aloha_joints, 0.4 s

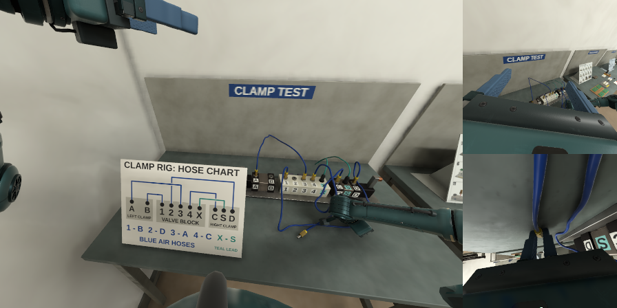R joints 62 66 -101 96 34 -85 -45, 393 -523 16, 7 -71 -70, 100 10 -1, 13. L joints 83 32 -26 120 -111 78 28, 441 66 602, 67 -72 -18, -74 -68 -3, 110. Torso joints 454. Base. Camera 117 -8 578, 81 -7 -58, -9 -100 0
[1.442, 0.562, -0.457, 2.086, -1.929, 1.365, 0.485, 1.00, 1.075, 1.159, -1.765, 1.681, 0.594, -1.477, -0.786, 0.12, 0.454, 0.000, 0.000, 0.000]

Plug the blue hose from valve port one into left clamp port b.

[1.442, 0.562, -0.457, 2.087, -1.929, 1.365, 0.485, 1.00, 1.089, 1.174, -1.757, 1.704, 0.599, -1.494, -0.799, 0.00, 0.454, 0.000, 0.000, 0.000]
